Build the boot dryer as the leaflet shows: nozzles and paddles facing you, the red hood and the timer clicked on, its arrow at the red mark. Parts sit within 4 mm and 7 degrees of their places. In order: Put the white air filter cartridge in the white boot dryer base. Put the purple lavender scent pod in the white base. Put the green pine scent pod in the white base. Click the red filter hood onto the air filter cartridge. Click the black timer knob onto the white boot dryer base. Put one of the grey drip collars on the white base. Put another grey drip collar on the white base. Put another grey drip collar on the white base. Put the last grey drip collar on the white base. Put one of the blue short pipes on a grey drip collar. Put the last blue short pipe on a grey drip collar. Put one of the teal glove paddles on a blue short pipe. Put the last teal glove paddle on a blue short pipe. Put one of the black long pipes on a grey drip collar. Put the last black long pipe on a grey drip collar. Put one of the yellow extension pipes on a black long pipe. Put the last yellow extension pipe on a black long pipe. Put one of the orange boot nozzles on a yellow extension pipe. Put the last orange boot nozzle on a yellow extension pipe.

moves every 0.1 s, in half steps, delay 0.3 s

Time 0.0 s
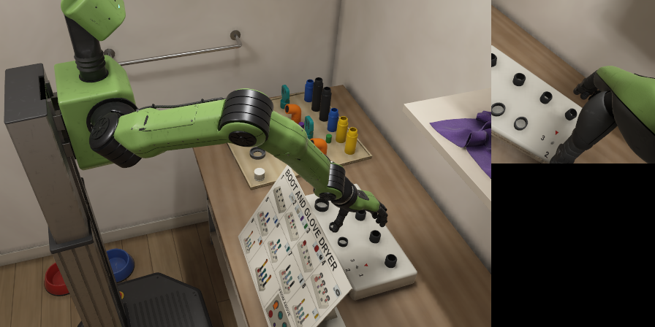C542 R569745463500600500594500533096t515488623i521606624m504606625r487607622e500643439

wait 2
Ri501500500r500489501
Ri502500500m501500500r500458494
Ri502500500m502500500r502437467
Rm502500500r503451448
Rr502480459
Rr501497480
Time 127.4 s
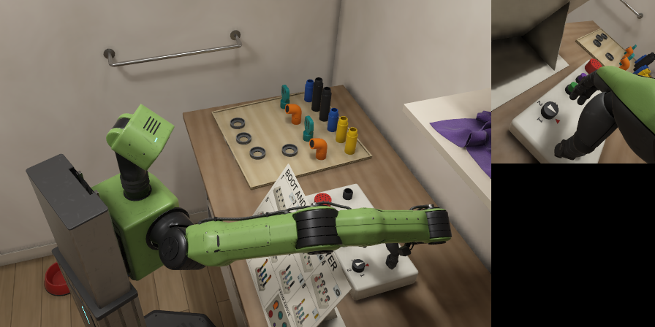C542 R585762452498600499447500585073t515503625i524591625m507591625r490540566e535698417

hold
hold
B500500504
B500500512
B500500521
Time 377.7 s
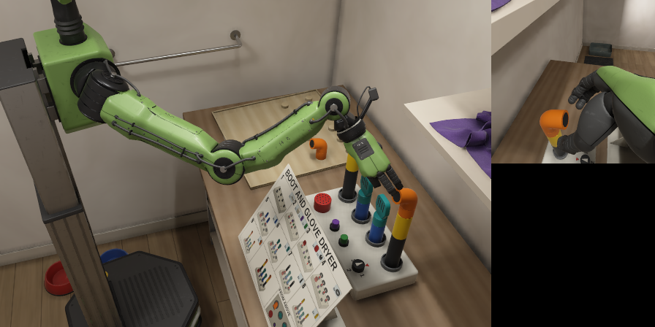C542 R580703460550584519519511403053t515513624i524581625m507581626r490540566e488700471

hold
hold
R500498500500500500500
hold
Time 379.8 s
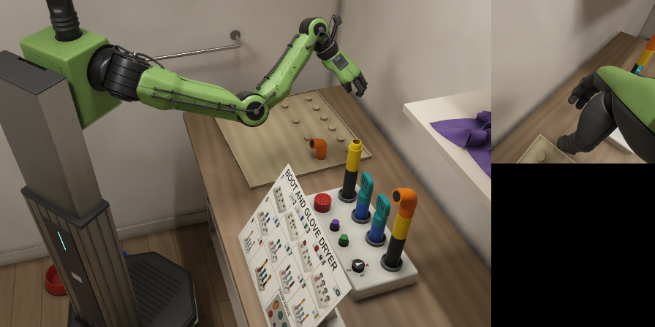C542 R578711575528588538560515422054t515513624i524581625m507581626r490540566e501705536

R500498496
hold
hold
hold
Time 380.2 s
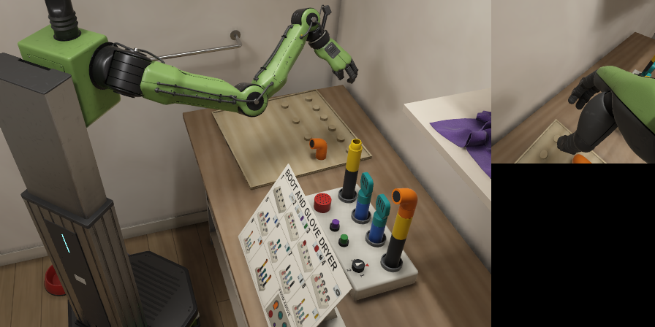C542 R575711589525588540566515426054t515513624i524581625m507581626r490540566e500705545

hold
R494528500498504504500
R488558500498508510500
R480582499498514514500
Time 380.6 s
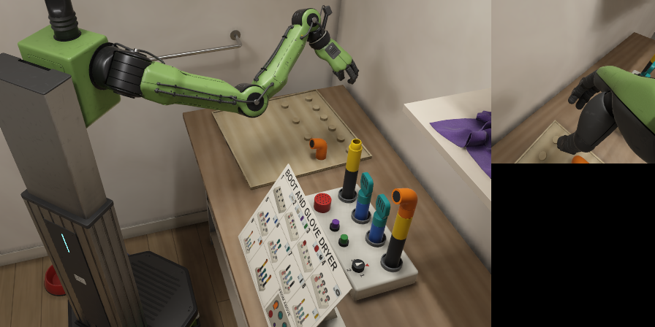C542 R575711588525588540565515426054t515513624i524582625m507581626r490540566e501705544

R474596499497518516500
R470602495497520516500
R466602491497522516500
R462600487497526516500
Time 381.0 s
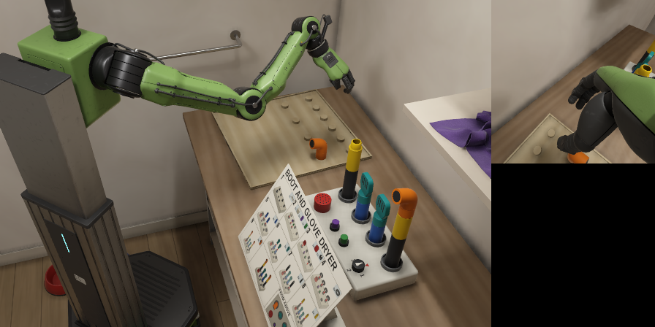C542 R572722588522590537560518422054t515513624i524582625m507581626r490540566e499709544

R458598485498530514500
R458588487498528512500
R464576489498524508500
R478560491498512504500
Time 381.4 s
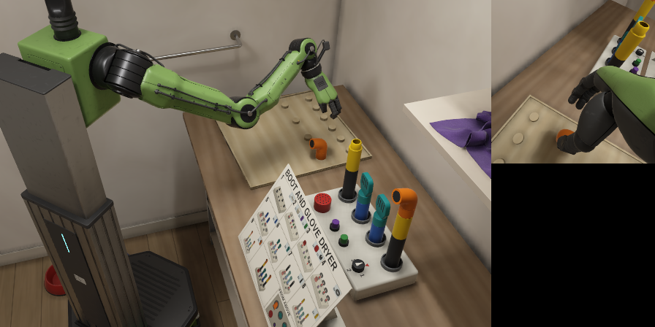C542 R565745586517593532543522412054t515513624i524582625m507581626r490540566e494717545

R492546498
R498526500500498502500
hold
hold
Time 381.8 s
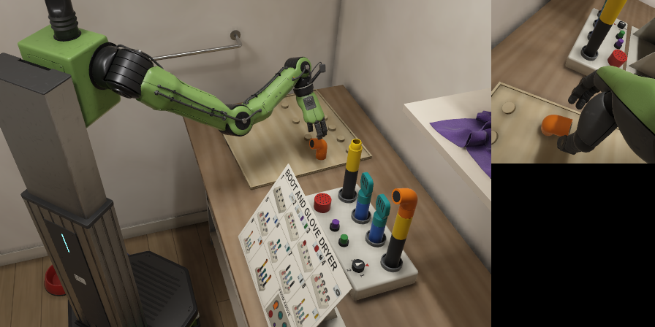C542 R558762583516595527526523406054t515513624i524581625m507581626r490540566e489723544

hold
R500516498500498500500
R502536496500496500500t500505500i500496500m500495500
R502546498500494500500i500495500
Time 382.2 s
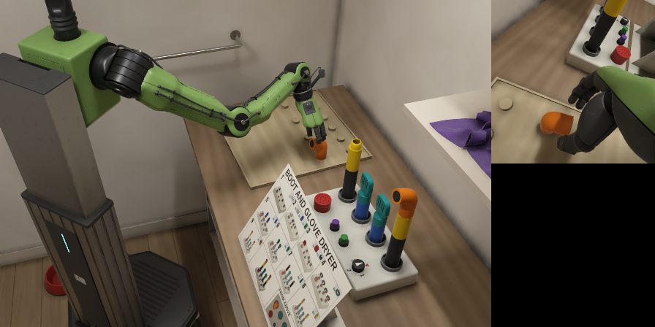C542 R557765583515595527527523406054t515513624i524582625m507581626r490540566e489724544

R500542500500490500500t500505500i500495500m500494500
R498534500500490500500t500504500i500495500m500494500
R500524500500492500500t500504500i500495500m500494500
R500514500t500504500i500496500m500494500
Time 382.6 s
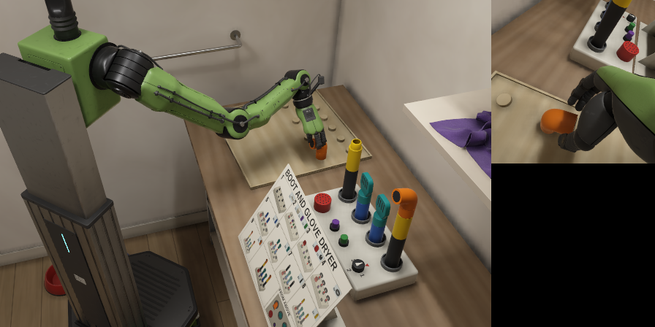C542 R558773583514595528530523407045t515517624i524578625m507577626r490540566e488725544

Rt500504500i500496500m500494500
Rt500499500i500496500m500494500
Ri500496500m500500499
Ri500496500
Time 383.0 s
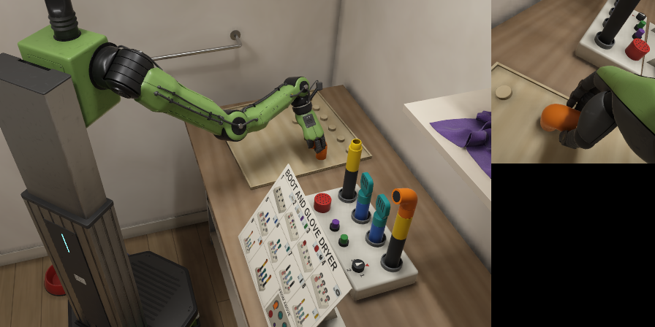C542 R558777583512595528535523409035t515520625i524572625m507570626r490540566e486727543

Rt500502499i500501500m499498499
Rt501514497i499496499m499492498r500500499
Rt502523495i498491498m499488497r500500497
R500494502t501524494i499489497m500488496
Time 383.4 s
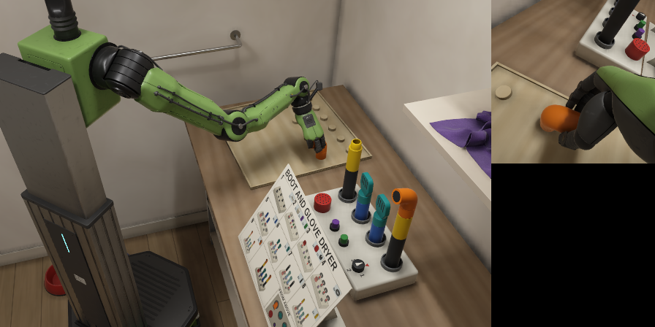C542 R558777583513595528534523409035t515518625i524569625m507569625r490540566e486727543

R500470504500502500500i499488497m500487495r500500497
R500442510500502502500t501523494r500500497
R501420524500488502500t501524494m499486495
R505406536500474502500t502525493r500500497
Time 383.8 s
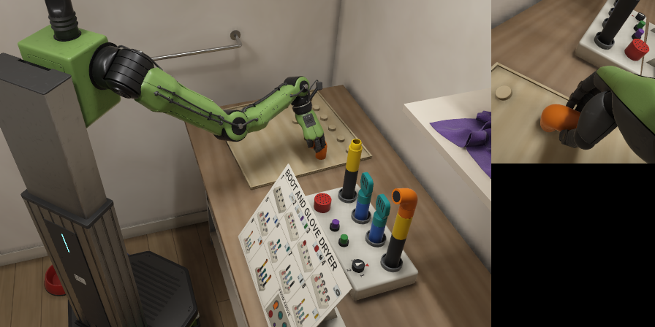C542 R558776583513595528534522409031t516522624i524568625m506567625r490540563e487727543

R511400540502470500500t502526493
R513400540504472498500i498489497m500486494r500501497
R511402536504476494500t502529491i498487496m500484493
R511406530506478494500t502531490i498486496m499483493r500501498
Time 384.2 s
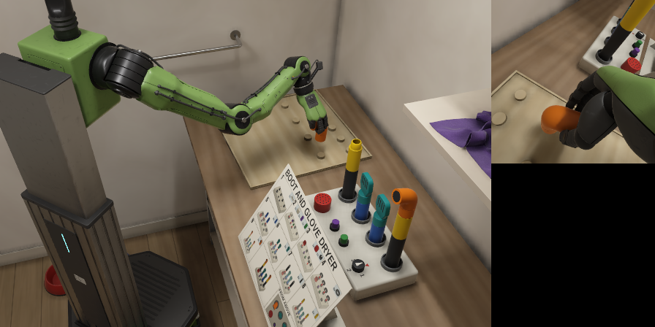C542 R558758588508595529544523413030t515521624i524567625m506567626r490541559e489723546

R507420522504484494500r500501499
R505438516504488494500r500501499
R502466510r500501499
hold
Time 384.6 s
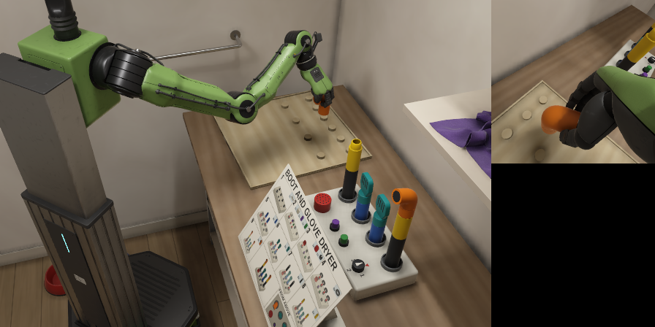C542 R561737596506594534560524424030t515522624i523567625m506567626r490542557e493716550

hold
hold
hold
R500500500
R500492500e500492500
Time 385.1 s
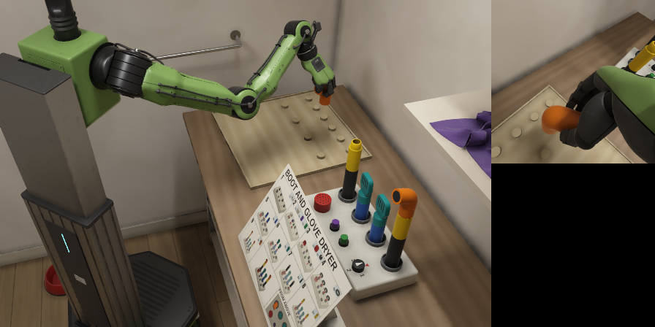C542 R561731598506593536563524426030t515522624i523567625m506567626r490543556e495713551

R500478500e500478500
R500462500e500464500
R498452500e500456500
R498444500e502452502
R500448502e502454502
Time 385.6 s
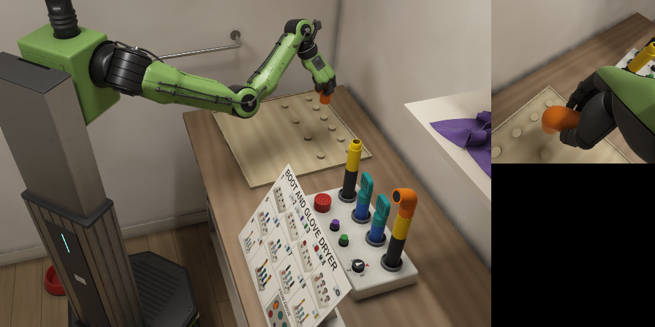C542 R561729597506593536563524426030t515522624i523567625m506567626r490543556e495710551

R500454502e500456500
R500456500e500458500
R500458500e500458500
R500456500e500458500
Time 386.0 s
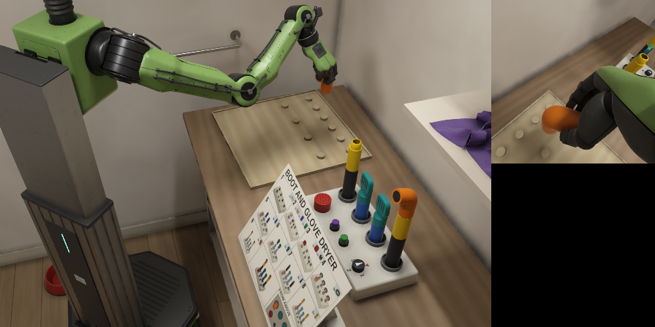C542 R561717597506593536563524426030t515522624i523567625m506567626r490543556e495700552

R500458502e500458500
R500464502m500482492e498462498
R500476502e498472498
hold
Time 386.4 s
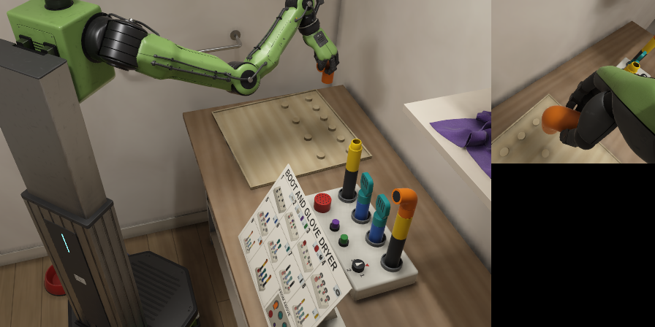C542 R561708597506593536563524426030t515522624i523567625m506567626r490543556e495690552

R498498500500500500500
hold
R500498500
hold
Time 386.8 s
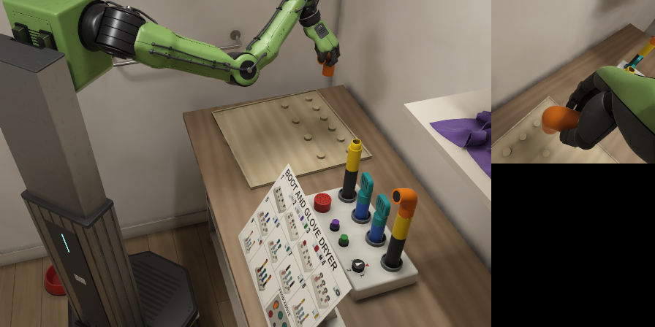C542 R561703598507593536563524426030t515522624i523567625m506567625r490543556e495684551

B500500499
B500500490
B500500475
R502500496 B500500458
R502498494 B500500446
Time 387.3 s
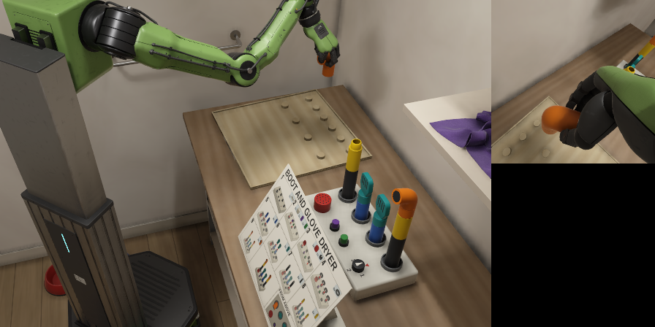C542 R561703597506593536563524426030t515522624i523567625m506567625r490543556e495684551

B500500437
R500498498 B500500432
B500500431
B500500436
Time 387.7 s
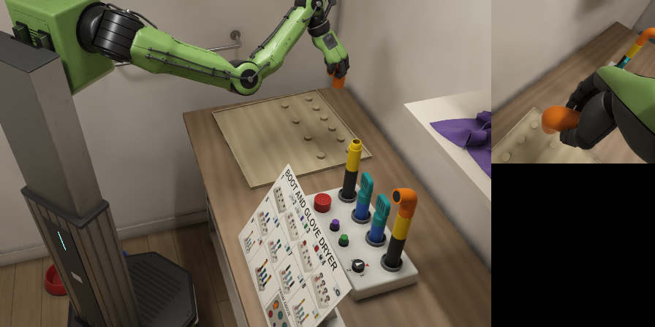C542 R568703576511593535554524420030t515522624i523567625m506567625r490543556e496684538

Rt501530491 B500500445
B500500457
B500500471
R498498505 B500500488
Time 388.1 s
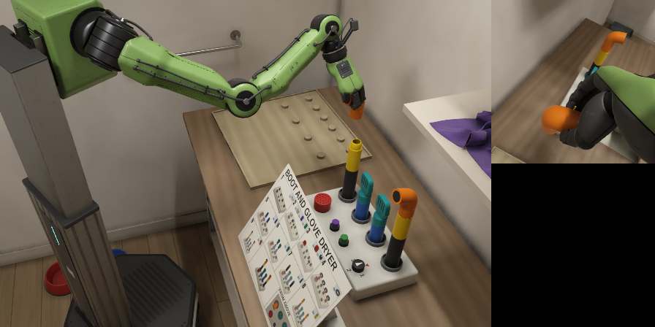C542 R573703537517593532537524410030t515522624i523567625m506567625r490543556e495684514

R498500507
hold
R498500501
hold
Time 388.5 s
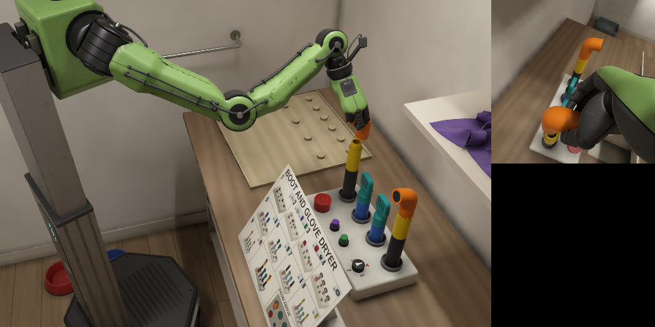C542 R573702518520593530528524407030t514522624i523567625m506567625r490543556e493684503

hold
Rt503530490i499488496m499481491
hold
hold
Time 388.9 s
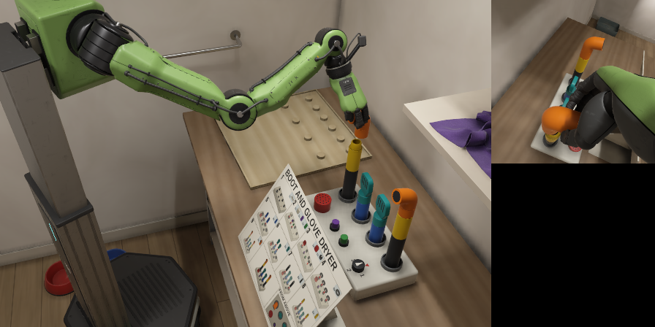C542 R573703520520593530529524407030t514522624i523567625m506567625r490543556e493684504

R494506502497494499500
R491512504494488500500
R491516504494488500500
R493516503496492501500t504531490
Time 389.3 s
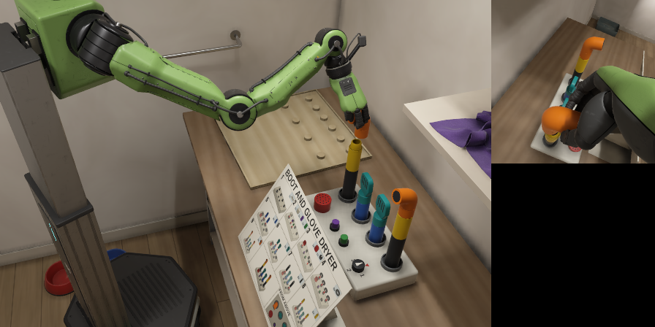C542 R573703520520593530529524407030t514521624i524566625m506567625r490543556e493684504

R496512501498496501500
hold
hold
hold
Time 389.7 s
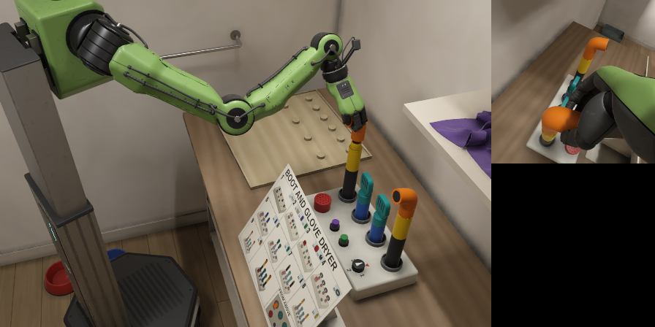C542 R571706520518594528536521409030t514522624i524566625m506567625r490543556e491687503

R498504501502506499500
R496510501504510499500
R496514501502508499500
R498512501
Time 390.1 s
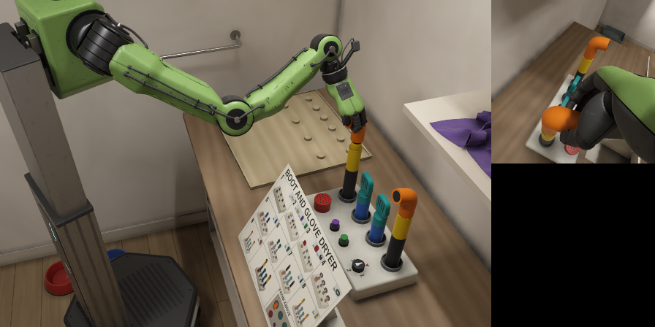C542 R571707520518594528536520409030t515522624i524566625m506566625r490543556e491688502

R501512502
R501514502
R500516500
R500518500
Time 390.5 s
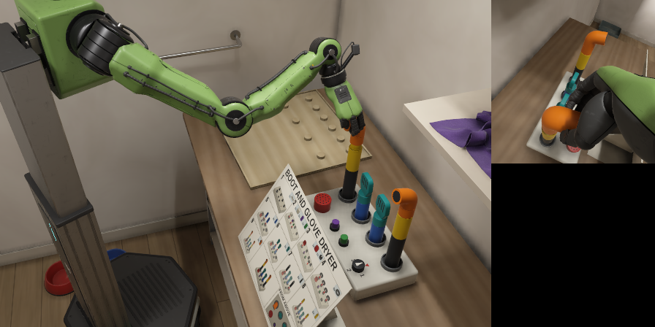C542 R570709520520594529532521408030t515522624i524566625m506566625r490543556e490689502

R498520501
R498520501
R500512500
hold
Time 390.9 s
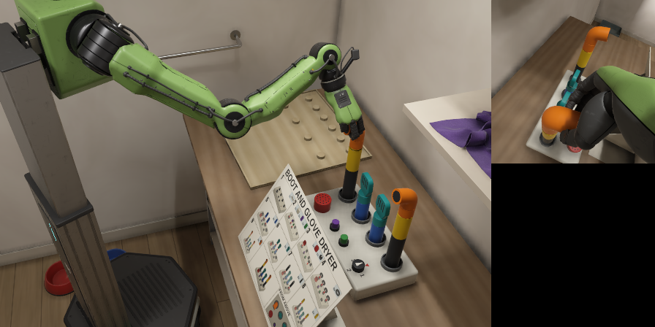C542 R571713520520594528532521408030t515522624i524566625m506566625r490543556e490690502

hold
R503504501
hold
hold
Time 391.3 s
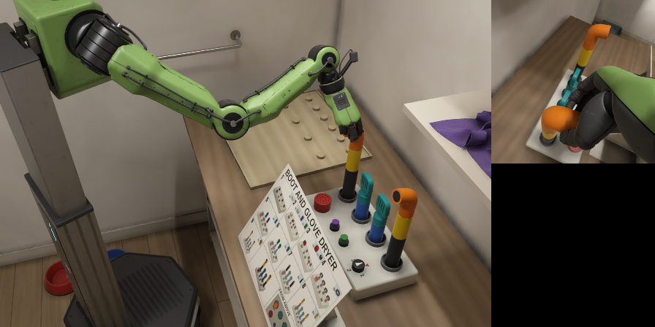C542 R570714520520594528532521408030t515521624i524566625m506566625r490543556e489691502

hold
Rt503524494i498491498m499486494
Rt501508498i499497499m500495498
Rt500499500i500501500m500501500
Rt500498500i501502500m500502500
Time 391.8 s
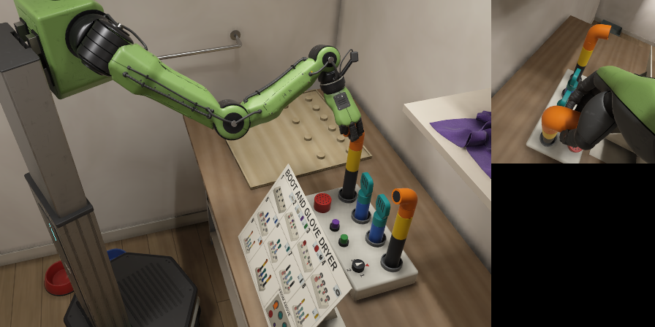C542 R570714520520594529532521408030t515521624i524566625m506566625r490543556e489691502

R500504500t500498500i501503500m500503500
Rt500497500i500504500m500504500
Rt500493500i500510500m500510500r500498504
Rt500496500r500497506
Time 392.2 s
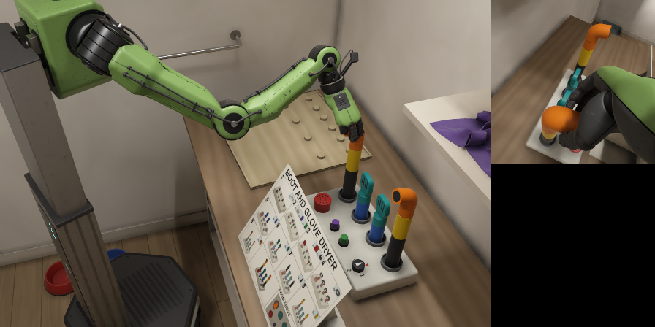C542 R570715520520594528532521408035t515518624i524568625m506568625r490543556e489691502

Rt500499500m500506500r500497507
Rr500499506
R500494500
R500468500t500501500i499500501r500501502
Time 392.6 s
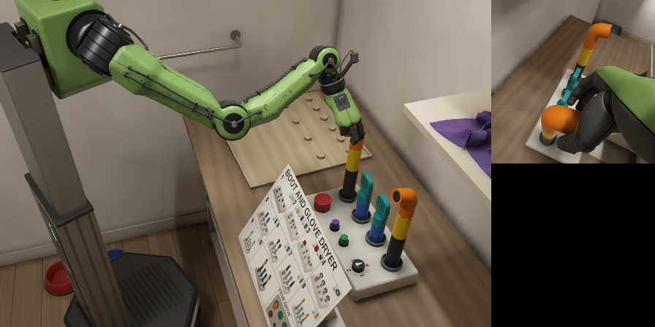C542 R570715520520594528532521408050t515513624i524578625m506577625r490540560e489691502

R499440503499496498500
R500428511501492497500r500500501
R499432524502488495500t500496500i500504500m500505500
R495444552504482490500t500490500i500510500m500510500
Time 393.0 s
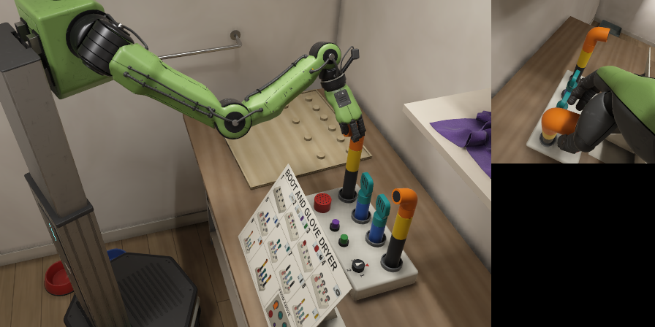C542 R571710520520594529532521408049t515514624i524579625m506578625r490540565e490690502

R488456578509476484500
R479470594510472481500
R466486599509470484500
R455500599510472487500
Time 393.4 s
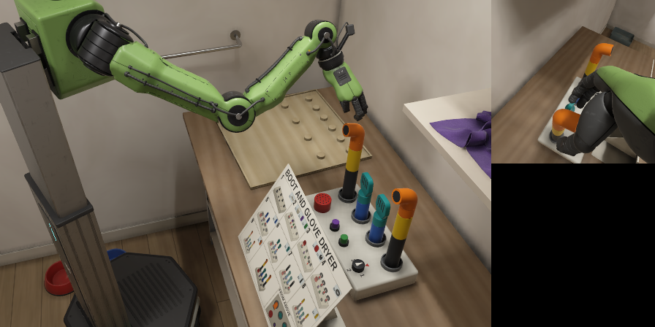C542 R570697528522592533544521413062t515508624i524586626m506586625r490540566e492687505

R448510596512474491500
R441520590510476494500
R436524583511478496500
R437524574511480500500
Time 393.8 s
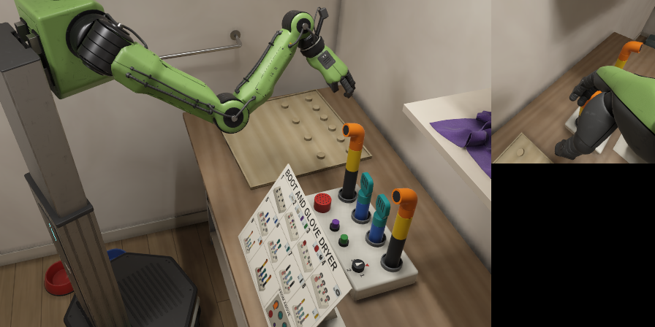C542 R562694550524586545564521426069t515505624i524589626m506588625r490540566e488693512

R443524563509484501500
R455520548509488501500
R466516535507492502500
R482508520
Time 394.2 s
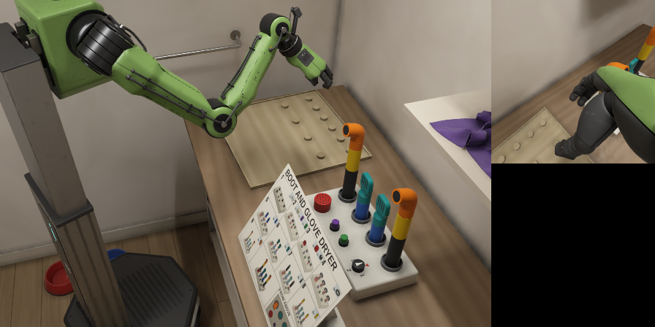C542 R548699567518582555575525439069t515505624i524589626m506588625r490540566e479702519

R494504507501498502500
hold
hold
hold
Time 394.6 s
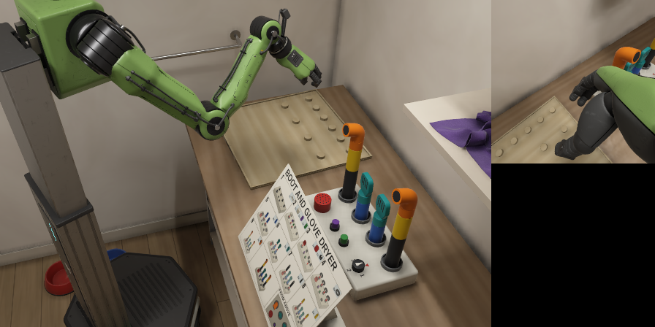C542 R542702573514579559578528444069t515505624i524589626m506588625r490540566e473707523

hold
hold
hold
hold
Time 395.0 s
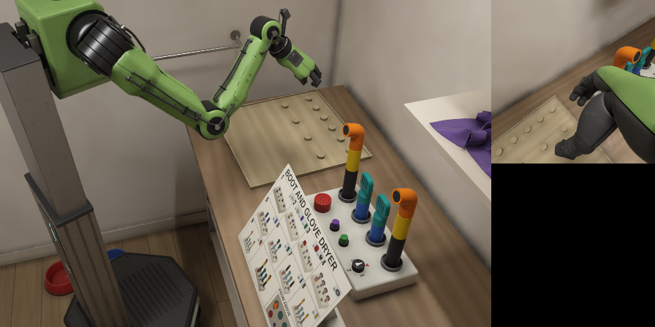C542 R542702573514579559578528444069t515505624i524589626m506588625r490540566e473707523

hold
hold
hold
